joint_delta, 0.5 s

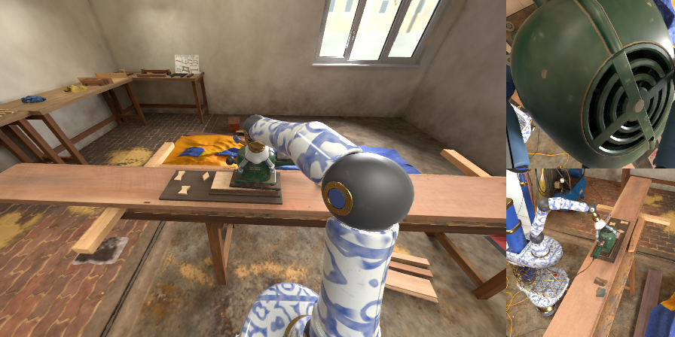R joints -1 15 24 93 -25 49 97, 593 149 228, 50 -2 -87, 41 -88 25, 139, tips 0 -78 146, 73 43 143, -61 34 148. Torso joints 355. Base. Head 1 39. Camera 26 152 661, 77 2 -63, 2 -100 0

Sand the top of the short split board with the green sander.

R542455493556537463448485t496533505i443464504m552485496 B500501502 E499500
